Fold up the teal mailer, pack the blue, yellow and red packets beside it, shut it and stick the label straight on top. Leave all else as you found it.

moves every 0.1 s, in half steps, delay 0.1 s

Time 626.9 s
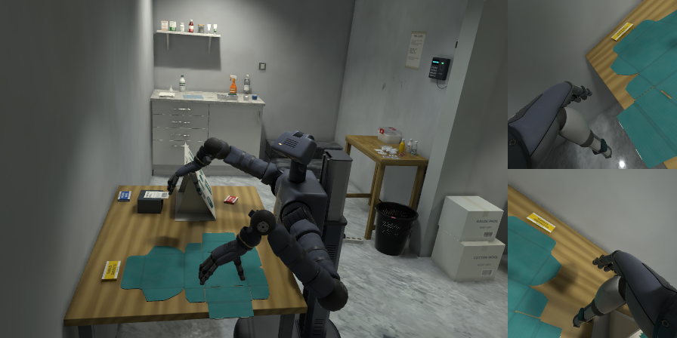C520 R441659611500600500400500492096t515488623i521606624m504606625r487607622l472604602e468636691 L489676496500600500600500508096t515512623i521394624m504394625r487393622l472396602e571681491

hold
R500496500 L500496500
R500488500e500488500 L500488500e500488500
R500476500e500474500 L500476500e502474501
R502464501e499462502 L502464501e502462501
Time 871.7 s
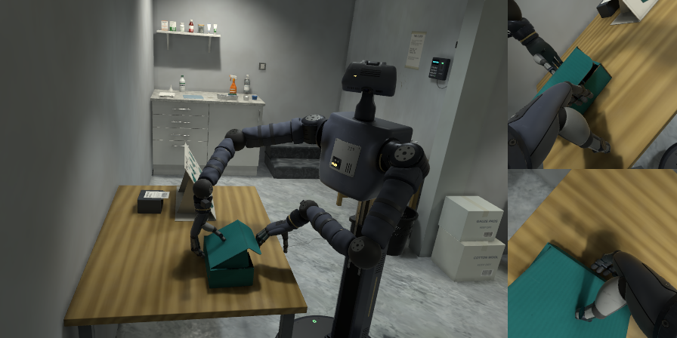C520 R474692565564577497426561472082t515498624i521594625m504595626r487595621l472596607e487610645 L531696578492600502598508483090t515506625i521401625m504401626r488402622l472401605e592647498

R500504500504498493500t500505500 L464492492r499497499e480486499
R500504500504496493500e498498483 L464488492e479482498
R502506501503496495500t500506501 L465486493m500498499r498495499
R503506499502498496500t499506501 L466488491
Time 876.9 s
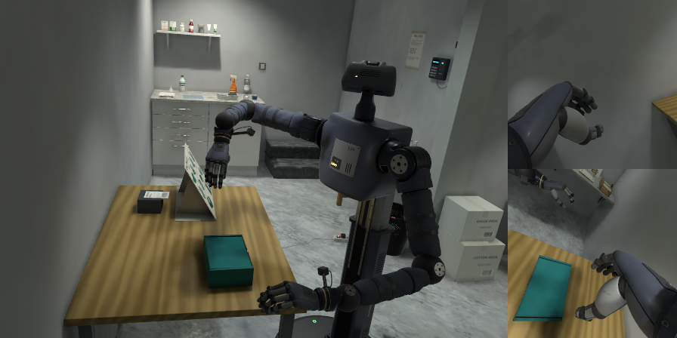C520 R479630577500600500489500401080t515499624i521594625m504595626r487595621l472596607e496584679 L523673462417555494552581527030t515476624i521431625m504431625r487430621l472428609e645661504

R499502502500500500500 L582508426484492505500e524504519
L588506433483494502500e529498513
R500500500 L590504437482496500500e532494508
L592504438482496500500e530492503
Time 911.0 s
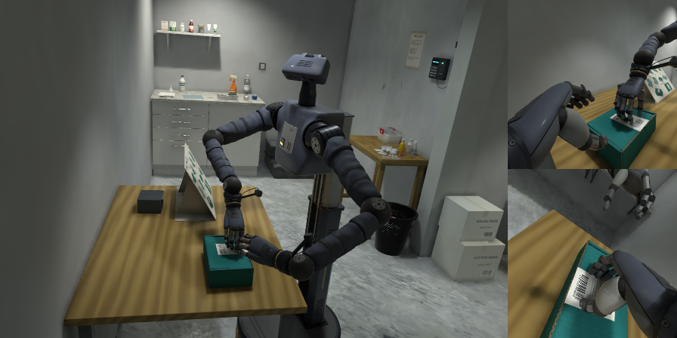C520 R500691573506600499516498401048t515515624i521578625m504578625r487579622l473581609e462618667 L511669528470562572581557485069t515495624i521411625m503411625r488410622l473408608e605627526

R504522500
R500520500
R499520502
R498518504
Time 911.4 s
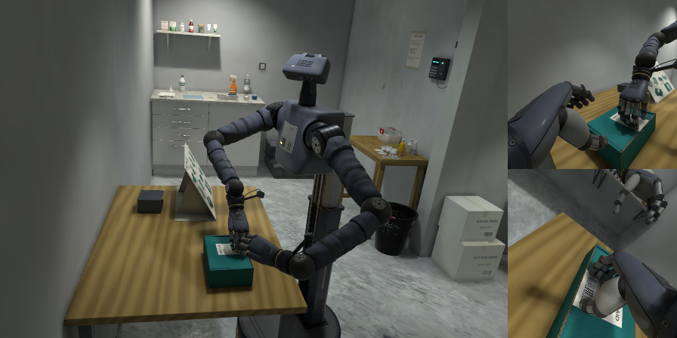C520 R503693573506600499520498402050t515514624i521578625m504578625r487579622l473581609e463619666 L511669528470563572581557485069t515495624i521411625m503411625r488410622l473408608e605627526

R499498502t501502501e495492504
R498478504
R498474499
R499484502
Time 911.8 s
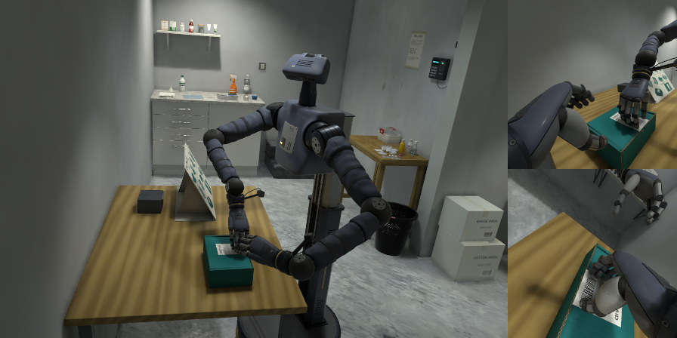C520 R503692574506600500520499402048t515516625i521578625m504578625r487579622l473581609e462617666 L511670528470562572581557485069t515495624i521411625m503411625r488410622l473408608e605627526

Rt500499499
hold
Rt500499500
hold
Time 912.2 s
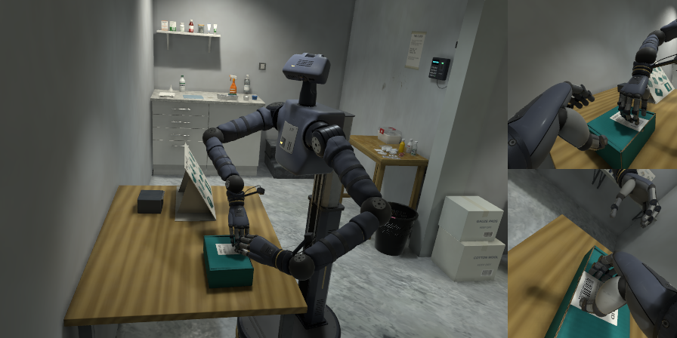C520 R502690574506600499520498402048t515516624i521578625m504578625r487579622l473581609e462616666 L511669528470562572581557485069t515495624i521411625m503411625r488410622l473408608e605627526

R498488508500506500500
R491466525500520500500
R483448541500530500500
R478444554500536500500
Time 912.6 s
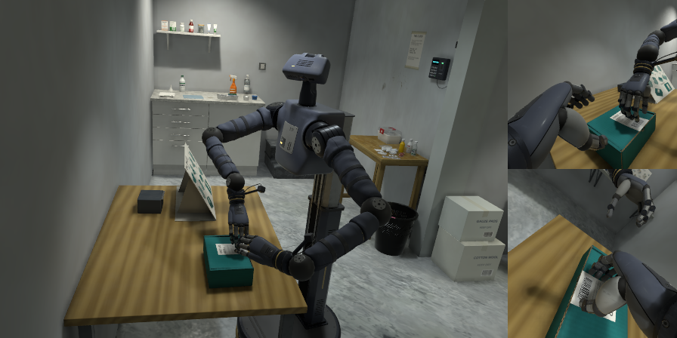C520 R502687576506600499514498401049t515515625i521578625m504579625r487579622l473581609e460616669 L511670528470562572581557485069t515495624i521411625m503411625r488410622l473408608e605627526

R475450564500536500500
R475454568500536500500
R476456571500534500500
R475456573500534500500e487484563
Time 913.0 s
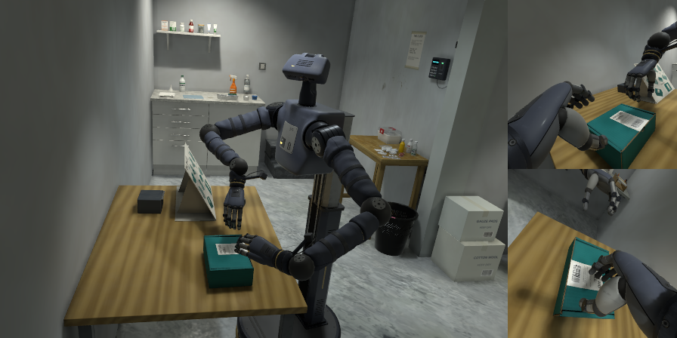C520 R496676588505600497488498401049t515515625i521578625m504579625r487579622l473581609e456616683 L511669528470562572581557485069t515495624i521411625m503411625r488410622l473408608e605627526

R480466559502528501500e490486549
R490482531502516501500e495492522
R498498508e500500504
hold
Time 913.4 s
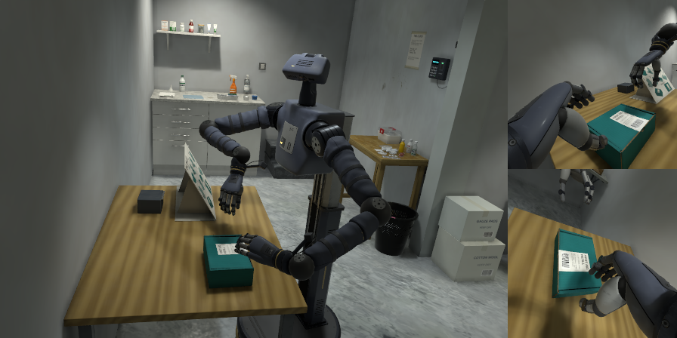C520 R492668600504600496468497405049t515515625i521578625m504579625r487579622l473581609e454614694 L511669528470562572581557485069t515495624i521411625m503411625r488410622l473408608e605627526

hold
hold
hold
hold
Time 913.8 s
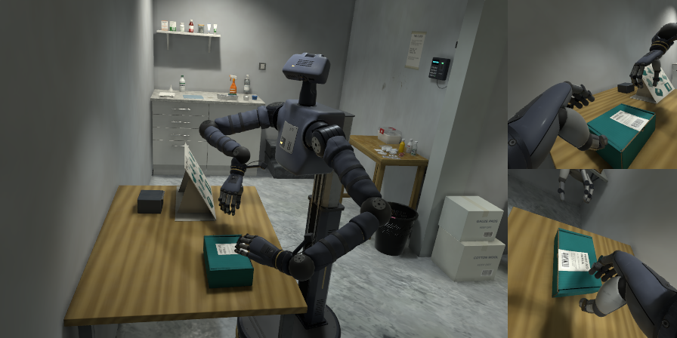C520 R492669600504600496468498405049t515515625i521578625m504579625r487579622l473581609e454614694 L511670528470562572581557485069t515495624i521411625m503411625r488410622l473408608e605627526

hold
hold
hold
hold
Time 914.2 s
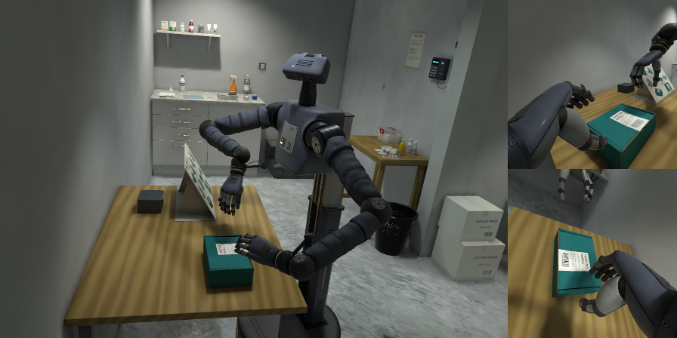C520 R492669600504600496468498405049t515515625i521578625m504579625r487579622l473581609e454614694 L511670528470562572581557485069t515495624i521411625m503411625r488410622l473408608e605627526

hold
hold
hold
hold
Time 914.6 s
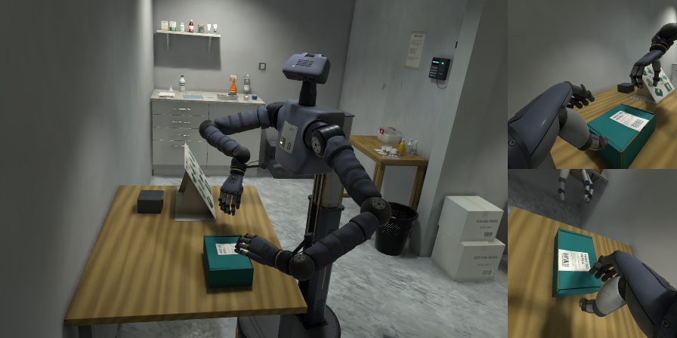C520 R492669600504600496468498405049t515515625i521578625m504579625r487579622l473581609e454614694 L511669528470562572581557485069t515495624i521411625m503411625r488410622l473408608e605627526

hold
hold
hold
hold
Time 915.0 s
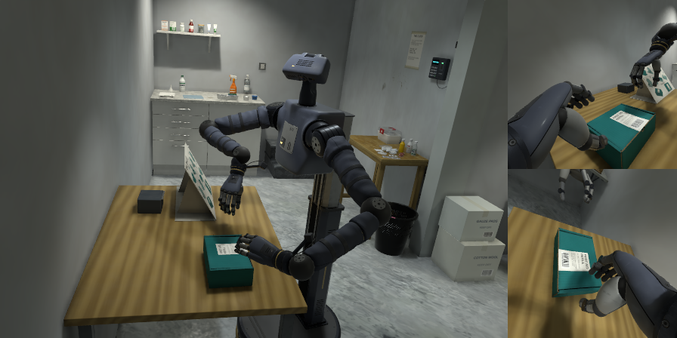C520 R492669600504600496468498405049t515515625i521578625m504579625r487579622l473581609e454614694 L511669528470562572581557485069t515495624i521411625m503411625r488410622l473408608e605627526

done
